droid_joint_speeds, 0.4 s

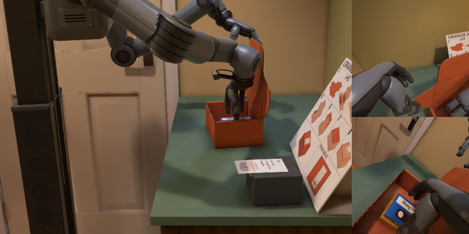R joints 46 42 -69 97 82 -47 -39, 493 -11 74, 0 0 -100, -1 100 0, 75, tips 17 1 124, 28 92 125, 6 92 124, -17 92 121. L joints 9 13 -5 118 29 -81 28, 561 159 234, -1 -48 -88, -100 1 1, 47, tips 16 -15 124, 26 -79 125, 6 -79 125, -15 -79 121. Torso joints 771. Base. Camera 243 -1476 544, 4 95 -31, 100 -6 -4

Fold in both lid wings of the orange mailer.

[0.02, 0.10, 0.04, 0.17, -0.03, -0.04, 0.13, 0.45, 0.000, 0.030, 0.000, -0.004, -0.032, 0.000, 0.000, -0.032, 0.000, 0.004, -0.032, 0.000, 0.00, 0.00, 0.00, 0.00, 0.00, 0.00, 0.00, 0.51, 0.000, 0.000, 0.000, 0.000, 0.000, 0.000, 0.000, 0.000, 0.000, 0.000, 0.000, 0.000, 0.000, 0.000, 0.000, 0.000]
